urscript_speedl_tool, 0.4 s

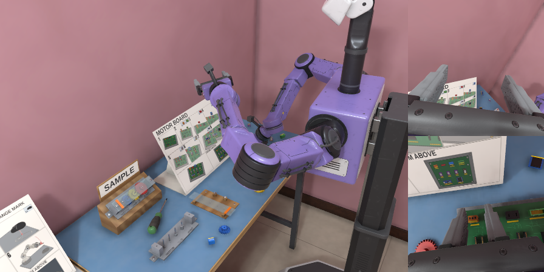R 154 919 1418, -52 78 34, 54 0 84, 31. L 2 489 1217, -21 7 98, 96 -18 21, 94. Base. Camera 987, -2 51 86, 100 4 0

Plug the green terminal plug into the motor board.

speedl(in_tool([-0.032, 0.169, -0.038, 0.39, -0.09, -0.57]), a=5) # right
rq_move(170) # right
speedl(in_tool([0.000, 0.000, 0.000, 0.00, 0.00, 0.00]), a=5) # left
rq_move(0) # left
set_base([0.000, 0.000, 0.000])
